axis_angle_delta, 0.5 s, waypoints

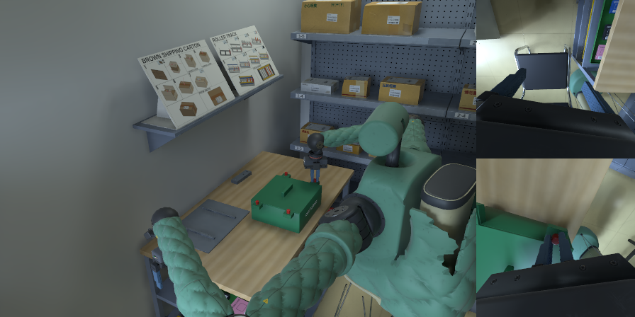R 561 -341 128, 0 0 -100, -74 -67 0, 14. L 474 605 223, 0 0 -100, 0 -100 0, 110. Base. Camera -370 1120 1103, 64 -63 -44, -72 -69 -5

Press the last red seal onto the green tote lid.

right position: 0.1 0.1 0.2; rotation: -0.25 -0.97 0.04 0.1; gripper: 3.4
left position: 0.0 0.0 0.0; rotation: 0.36 -0.93 0.02 0.1
base: 0.0 0.0 0.0
